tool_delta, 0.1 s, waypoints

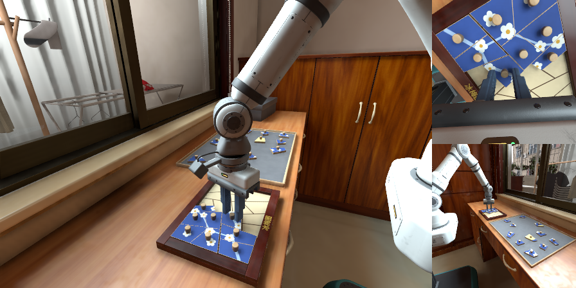R 29 324 385, 1 100 0, -71 1 71, 26. Camera 369, -1 37 93, 100 3 0

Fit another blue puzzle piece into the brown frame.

R466517479
